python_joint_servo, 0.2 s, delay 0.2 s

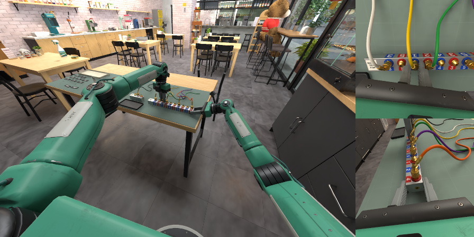R joints 57 4 -36 57 -91 65 -61, 767 90 20, 12 92 -38, 99 -13 0, 35. L joints 92 26 -90 43 -89 92 -1, 802 310 50, 0 -1 -100, -33 -95 1, 15. Torso joints 478. Camera 139 23 476, 74 20 -64, 26 -97 0
right.servo_j([0.991, 0.063, -0.633, 0.988, -1.587, 1.126, -1.062])
right.gripper.move(0.035)
left.servo_j([1.609, 0.446, -1.570, 0.758, -1.554, 1.604, -0.020])
left.gripper.move(0.015)
torso.move(0.478)

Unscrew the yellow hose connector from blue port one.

right.servo_j([0.992, 0.062, -0.634, 0.984, -1.585, 1.129, -1.065])
right.gripper.move(0.024)
left.servo_j([1.607, 0.442, -1.569, 0.750, -1.557, 1.605, 0.874])
left.gripper.move(0.008)
